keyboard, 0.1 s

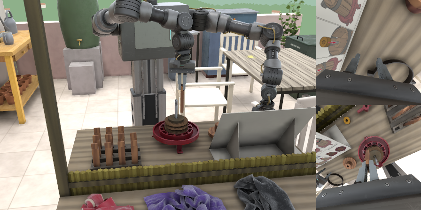R 102 488 1299, 0 100 1, -99 -1 15, 8. L 525 752 1367, 0 100 0, -34 0 94, 48. Base. Camera 802, -1 41 91, 100 2 0

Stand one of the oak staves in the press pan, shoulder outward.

R> d4 f5 e4 x8
